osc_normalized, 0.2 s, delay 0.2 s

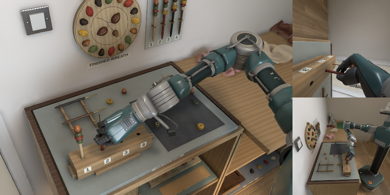R 577 0 128, 73 5 -68, -1 100 5, 3, tips 15 37 125, 24 55 127, 6 55 125, -10 43 56, -22 42 51. Base. Camera 224 427 785, 33 -66 -67, -87 -49 5

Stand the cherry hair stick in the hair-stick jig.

[0.006, -0.001, -0.075, 0.000, 0.000, 0.000, 1.00, -0.001, -0.008, 0.000, 0.000, 0.000, 0.000, 0.000, 0.000, 0.000, 0.000, 0.000, 0.000, 0.000, 0.000, 0.000, 0.000, 0.000, 0.000]
